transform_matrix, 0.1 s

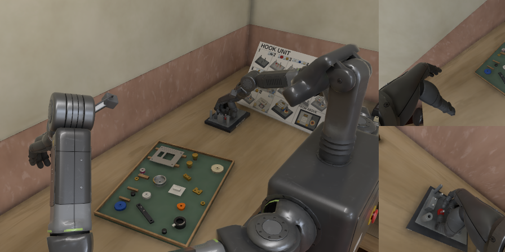R 581 -478 22, -5 6 -100, 100 0 -5, 9, tips 18 29 107, 18 64 108, 6 44 72, -10 41 61, -22 39 56. L 480 332 326, 0 0 -100, -100 0 0, 96, tips 15 12 123, 21 -106 124, 4 -106 125, -13 -107 122, -28 -104 102. Base. Camera -129 634 845, 53 -65 -55, -78 -63 -1
right matrix: 0.006 0.999 -0.046 0.581 0.998 -0.003 0.060 -0.478 0.060 -0.046 -0.997 0.022; gripper: 0.009; thumb: 0.018 0.029 0.107; index: 0.018 0.064 0.108; middle: 0.006 0.044 0.072; ring: -0.010 0.041 0.061; little: -0.022 0.039 0.056
left matrix: -0.001 -1.000 -0.001 0.480 -1.000 0.001 -0.001 0.332 0.001 0.001 -1.000 0.326; gripper: 0.096; thumb: 0.015 0.012 0.123; index: 0.021 -0.106 0.124; middle: 0.004 -0.106 0.125; ring: -0.013 -0.107 0.122; little: -0.028 -0.104 0.102
base: 0.000 0.000 0.000

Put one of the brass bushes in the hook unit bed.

right matrix: 0.006 0.999 -0.046 0.581 0.998 -0.003 0.060 -0.478 0.060 -0.047 -0.997 0.022; index: 0.017 0.064 0.108; middle: 0.006 0.044 0.073; ring: -0.010 0.041 0.063; little: -0.021 0.038 0.058
left matrix: -0.001 -1.000 -0.001 0.480 -1.000 0.001 0.000 0.332 0.000 0.001 -1.000 0.325
